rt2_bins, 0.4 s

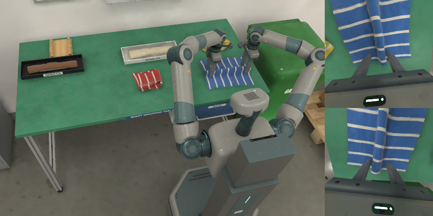R 576 -279 893, 1 0 -100, 100 -8 0, 58. L 593 -58 894, 0 0 -100, -100 8 0, 59. Base. Camera -574 588 2195, 58 -18 -80, -24 -97 5

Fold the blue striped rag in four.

0 128 128 127 128 128 128 200 128 128 126 127 128 128 201 128 128 128
